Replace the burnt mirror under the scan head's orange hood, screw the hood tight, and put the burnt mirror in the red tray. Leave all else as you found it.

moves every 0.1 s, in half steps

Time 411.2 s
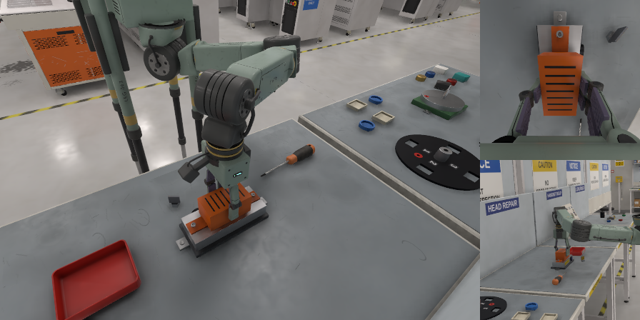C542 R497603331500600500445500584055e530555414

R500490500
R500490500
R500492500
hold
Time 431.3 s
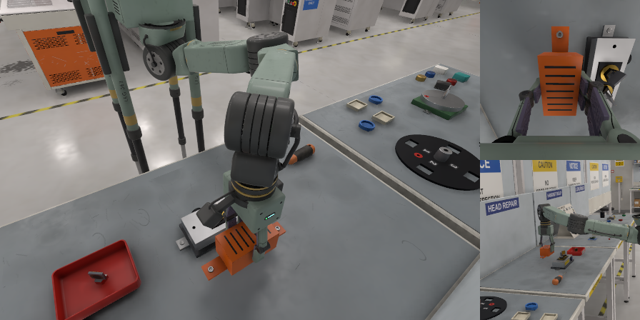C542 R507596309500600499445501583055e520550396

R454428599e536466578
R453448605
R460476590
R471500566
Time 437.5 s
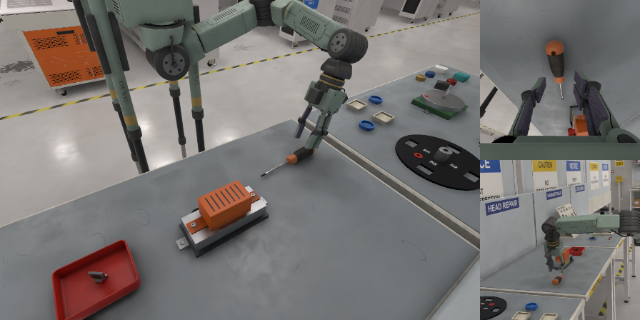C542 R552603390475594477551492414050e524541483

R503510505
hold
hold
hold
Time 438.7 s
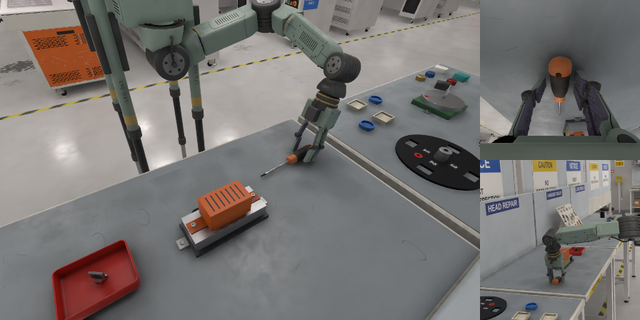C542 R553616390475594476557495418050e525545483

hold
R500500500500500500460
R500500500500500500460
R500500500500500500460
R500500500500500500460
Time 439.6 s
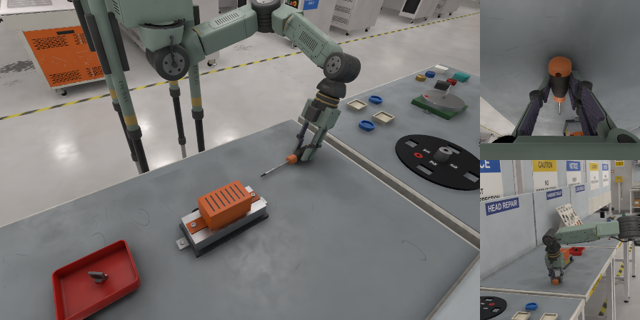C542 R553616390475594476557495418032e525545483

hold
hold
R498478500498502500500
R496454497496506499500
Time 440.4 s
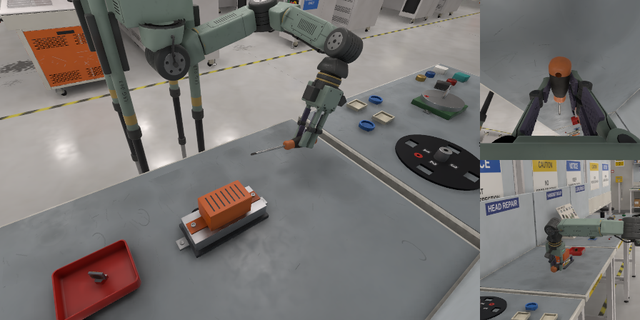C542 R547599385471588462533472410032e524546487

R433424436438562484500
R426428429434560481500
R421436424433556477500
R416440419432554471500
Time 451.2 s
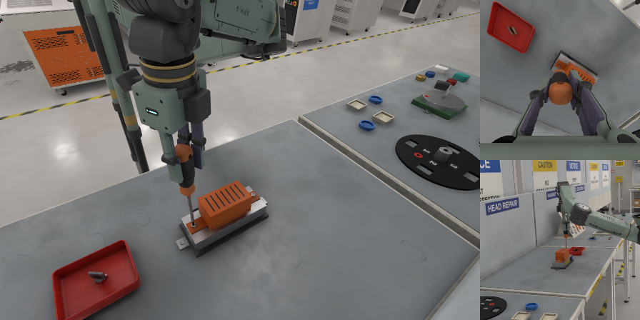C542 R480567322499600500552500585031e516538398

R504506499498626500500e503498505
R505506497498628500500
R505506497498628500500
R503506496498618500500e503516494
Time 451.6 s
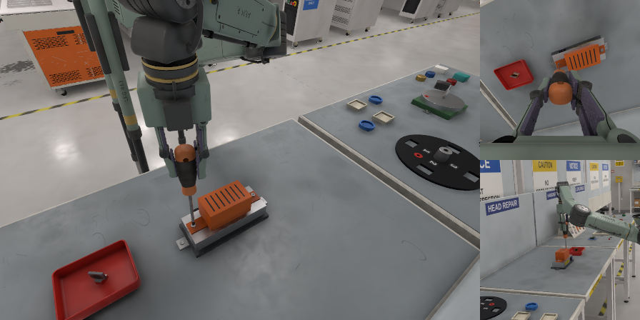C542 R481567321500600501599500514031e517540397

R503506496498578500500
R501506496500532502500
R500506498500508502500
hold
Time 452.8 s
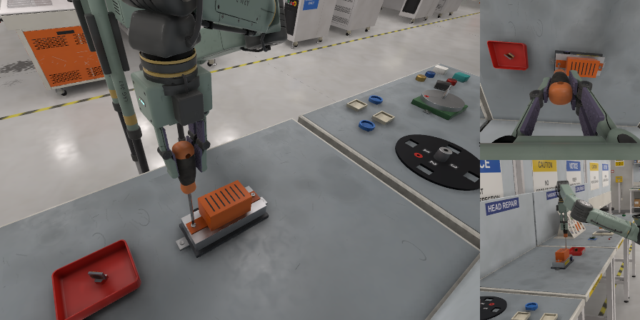C542 R481566322500600500573500569031e515534400

R494498499500376500500
R494498497500376500500
R497500495500376500500e494488501
R497500495500378500500e496494499
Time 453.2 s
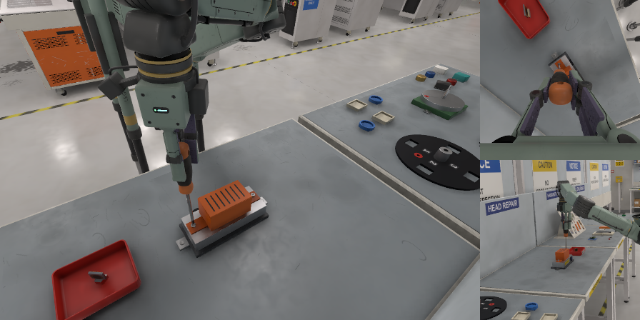C542 R480566321500600500493500600031e513528401

R499500496500376500500e499504494
R499500494500378500500e496498497
R499500494500378500500e499506494
R501500494500376498500
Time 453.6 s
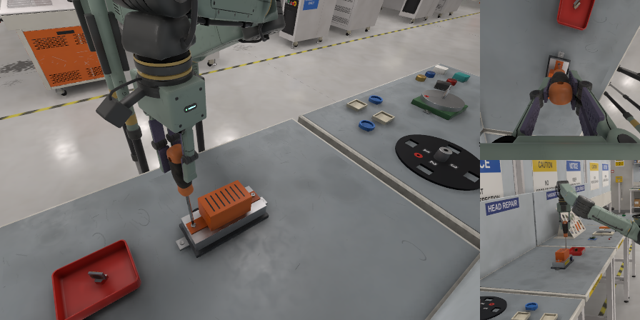C542 R479566320500600500420500561031e513529400

R503498496500376498500e499502496
R503498496500376500500
R505500497500376500500e503508496
R507500497500378500500e500500500
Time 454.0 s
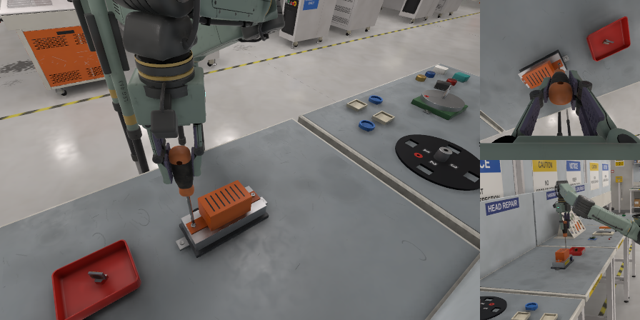C542 R480566319500600500403500477031e513528400

R504500499500376500500e500504498
R506498499500378500500e500498502
R506500501500378498500e502502500
R506502503500378498500e504500503
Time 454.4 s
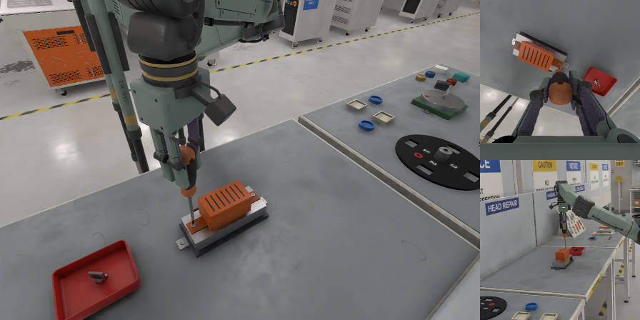C542 R482566319500600500454500411031e513529400

R504504503500386500500e504502503
R502508502500424500500e506512501
R500514502500478500500e509522496
R498512500500544500500e510528490
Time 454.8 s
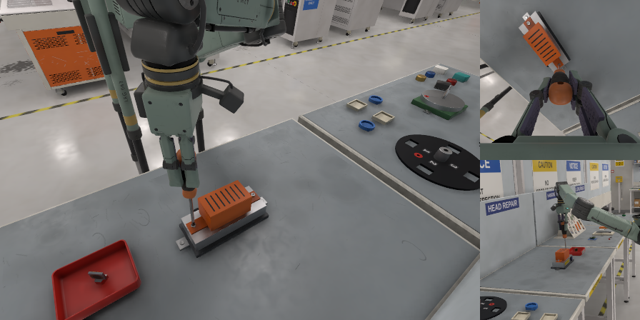C542 R482567320500600500492500400031e514531400

R496506497500592500500e507524487
R496506497502618500500e504518491
R494506497502624500500
R496506499502624502500
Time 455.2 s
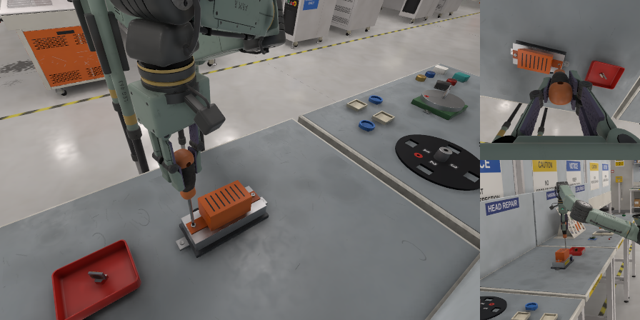C542 R481567319501600500423500436031e515534398

R496506501502626502500
R495506503500626502500
R495506503500628500500e502506500
R497506504502626500500
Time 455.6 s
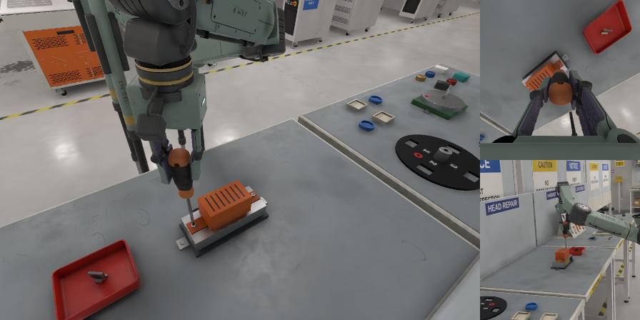C542 R480567320500600499402500519031e515538396

R499506504502624500500e502500502
R499506504500624500500e503498505
R501506506500626500500
R501506504500626500500e503500505
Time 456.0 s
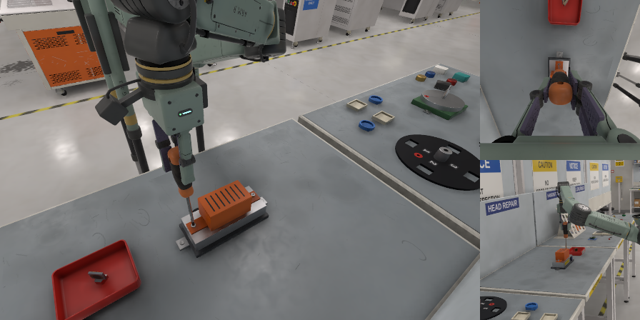C542 R479567321500600499450500587031e516539397

R504506503500624500500
R504506503500626500500e503500505
R506506503500626500500e503498507
R506506501500626500500
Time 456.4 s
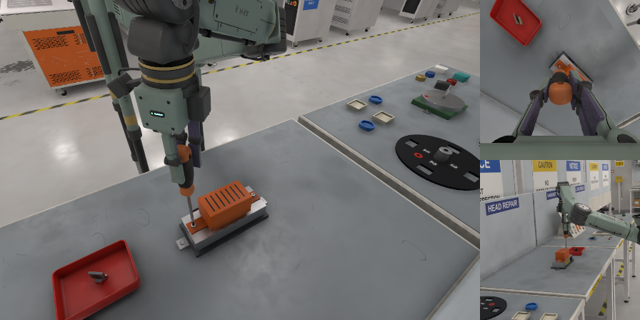C542 R480567322499600500535500594031e516538398

R506506499500624500500e503500505
R504506499500624500500
R504506499498626500500e505504505
R505506497498626500500e503498507
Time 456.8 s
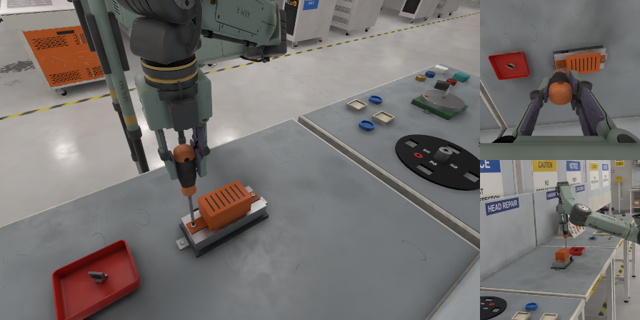C542 R481567322500600501594500534031e517539397

R505506495500616502500
R503506496498576500500
R500506498498534500500
hold
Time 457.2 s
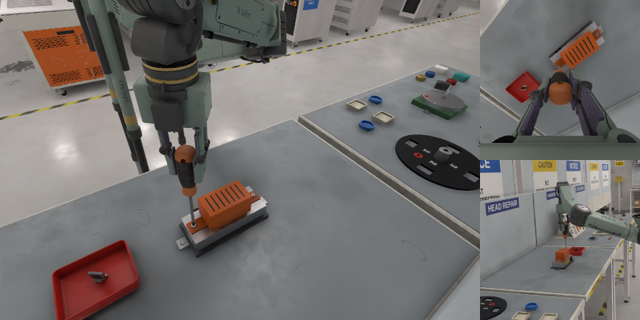C542 R482567321501600500600499490031e517539397

hold
R500498498
R500490500500492502500
R500488502498452500500
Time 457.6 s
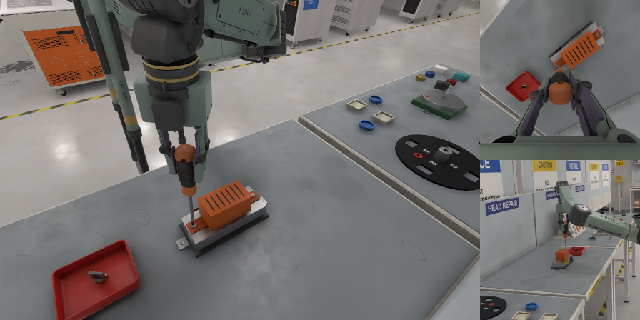C542 R481566321500600501600500495031e516539397

R497492504498408500500
R495498503500382500500e495466517
R494500501500378500500
R494500499500376500500
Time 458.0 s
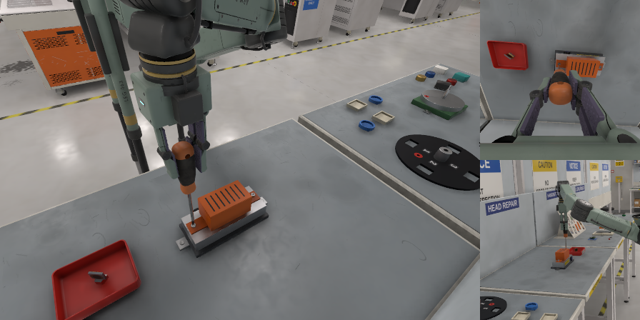C542 R480566322500600500572500569031e515533400

R494500499500376500500
R496498497500378500500e493482507
R496498497500376500500e494490501
R497500495500378500500e497502495
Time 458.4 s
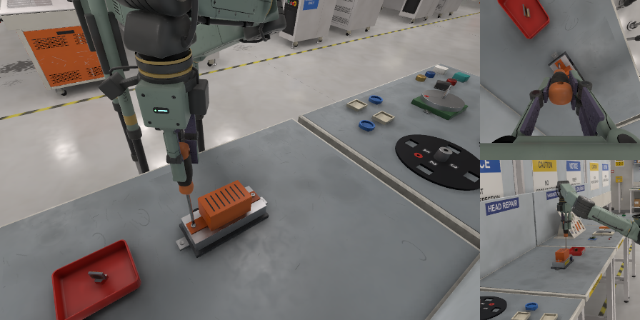C542 R480566321500600500494500600031e514529401

R497500493500376500500e496498497
R499500494500378500500e496498497
R501500494500378500500e496498497
R501500496500376500500e499502496
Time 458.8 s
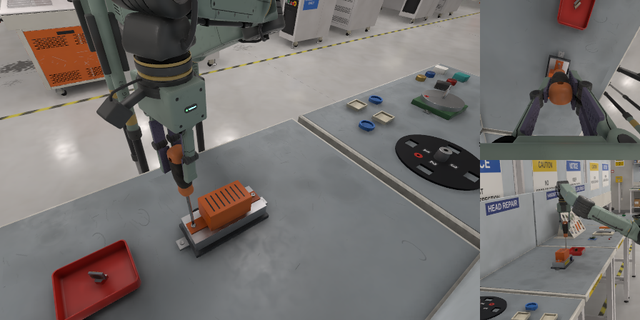C542 R480566320500600500420500560031e513529401

R503498496500376500500e499502494
R503498496500376498500e499502496
R505500497500378498500e498502498
R505500497500378500500
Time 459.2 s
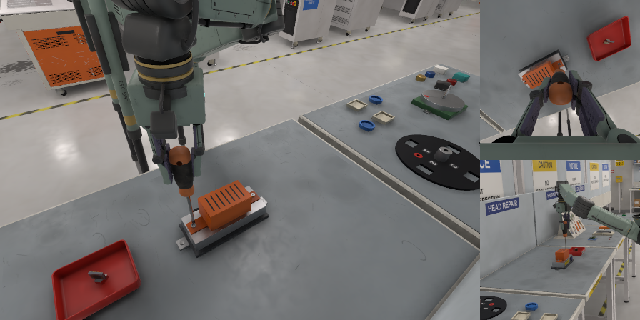C542 R480566319500600500402500478031e513529400

R506500499500376500500e502500502
R506498499500376500500e502500502
R504500501500378500500e504508499
R506502503500378498500
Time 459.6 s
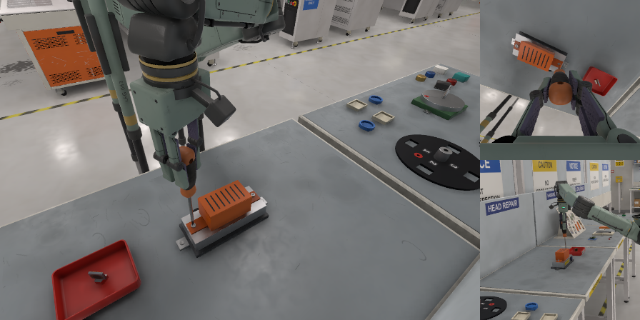C542 R481566319500600500455500411031e513529400

R504504503500386498500e506504503
R504508503500426500500
R500514500500478502500e511520496
R498512500500542500500e508524491
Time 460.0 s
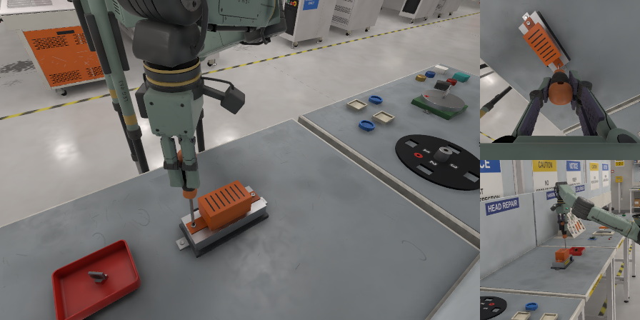C542 R482567320500600500493500400031e514530401

R494506497500592500500
R494506497502620500500e504522489
R496506497502622502500
R496506501500626502500
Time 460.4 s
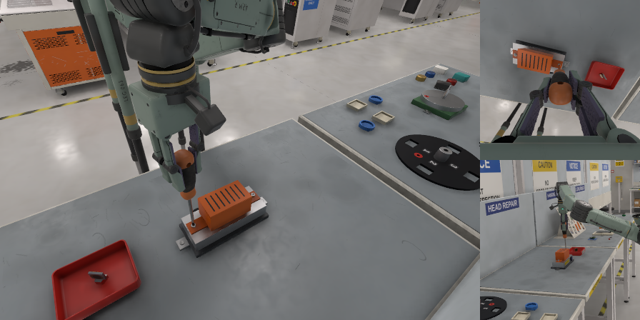C542 R481567319500600500423500436031e515534398

R496506501500628502500
R496506501502626500500
R496506501502626500500e501512494
R497506504502626500500e502502502
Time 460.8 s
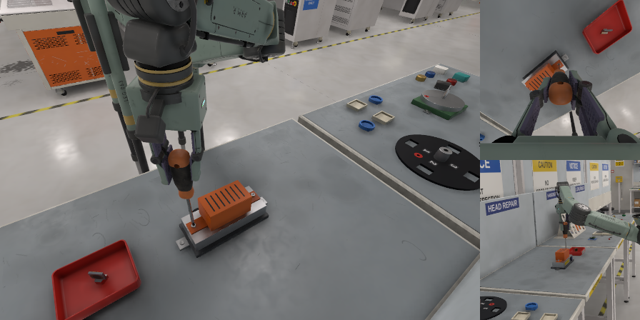C542 R480568319500600500402500518031e515538396

R499506506500624500500
R501506506500626500500e503500505
R501506504502626500500
R501506504500624500500e503500505
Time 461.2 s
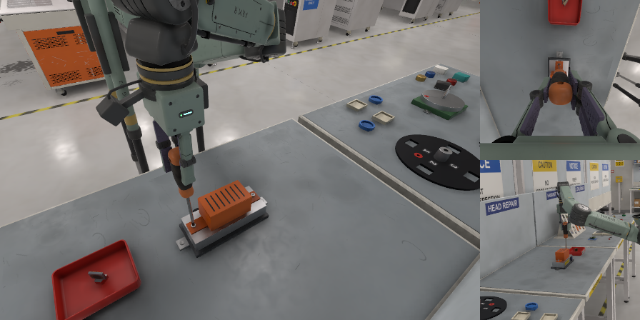C542 R480568321499600500450500587031e516539397

R503506505500624498500e503496507
R504506503500626500500
R506506501500624500500e503500505
R506506501500626500500
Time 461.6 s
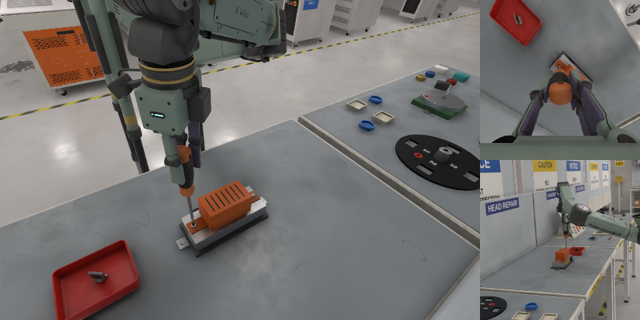C542 R480568321499600501535500594031e516539397

R506506501498626500500e502492509
R504506499498624500500e501496504
R505506497498624500500
R505506495498626500500e503510496
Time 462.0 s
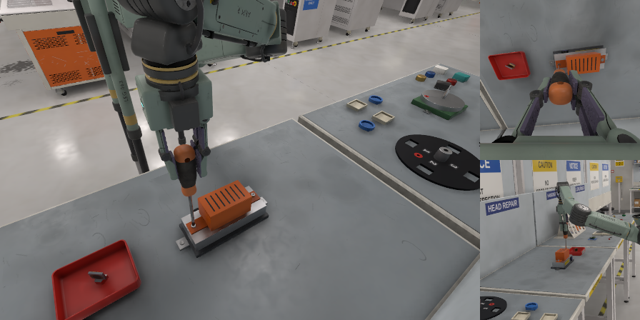C542 R481568322500600501594500534031e517539398

R503506494498616500500e502498502
R503506496498576500500
R500506498498534500500
hold
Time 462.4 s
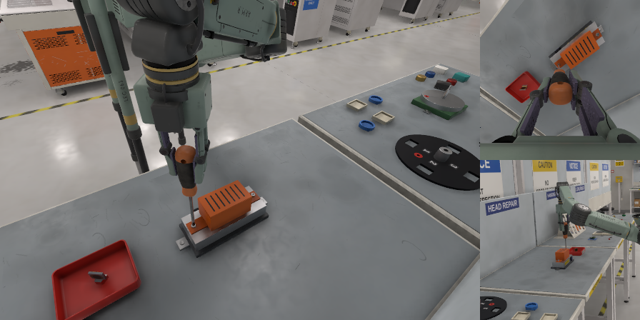C542 R482568321500600501600500491031e517539398

hold
R500498500
R500490500498494502500
R500488502498452502500
R497492504498408500500
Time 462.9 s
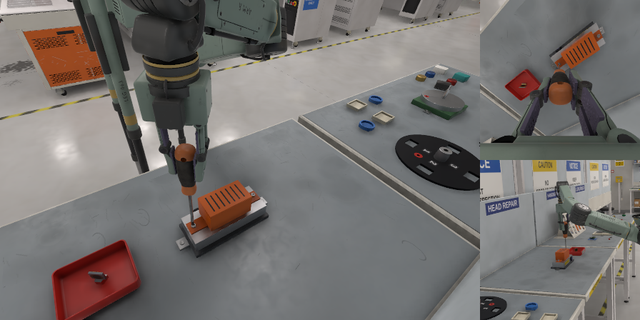C542 R482566321500600500600500503031e517537398

R495498503500384500500
R494500501502378500500e489462516
R494500499500376500500
R494498499500376500500e488470510
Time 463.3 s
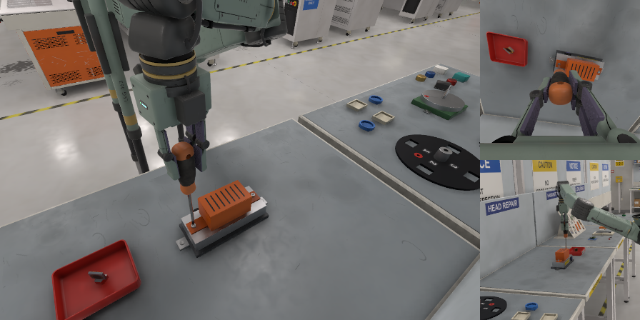C542 R480566322500600500564500577031e515530401

R494498497500378500500e494492499
R497500495500376500500
R497500495500376500500e497500495
R499498496500376500500
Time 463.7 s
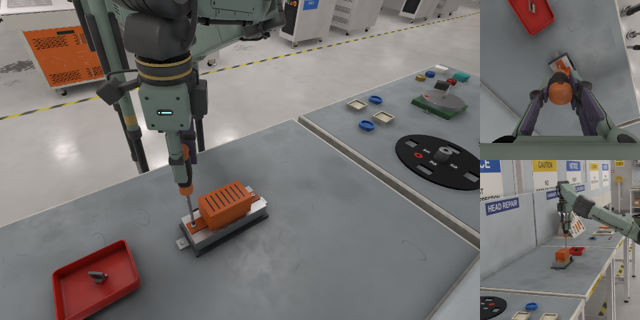C542 R480566321500600500484500599031e513528401

R499500496500376500500e500508492
R501500494500378500500
R501500494500376500500e502508492
R503498494500378500500
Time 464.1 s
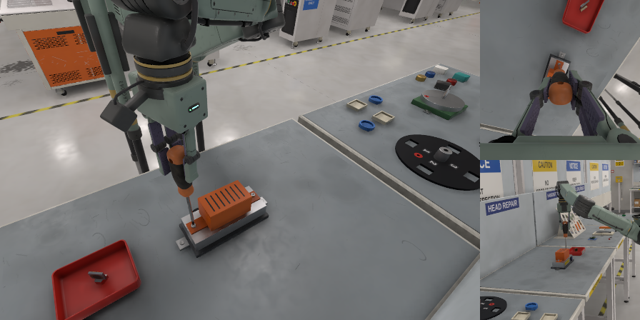C542 R480566320500600500414500551031e513528401

R503500496500378500500e501508494
R505500497500376498500
R505500497500376500500e501506496
R504498499500376500500e500500500
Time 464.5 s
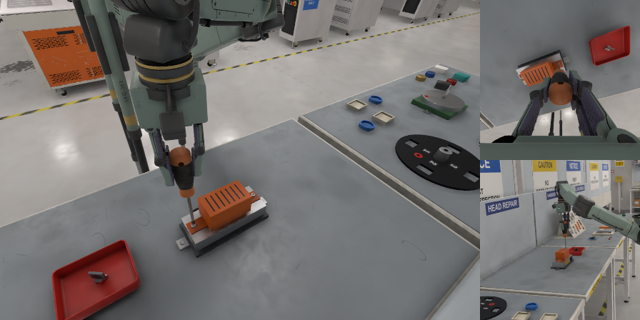C542 R480566319500600500406500467031e513528400

R506500501500378500500e504508499
R506500501500374500500e502498502
R506502503500376500500e503498505
R504504503500384500500e504500503
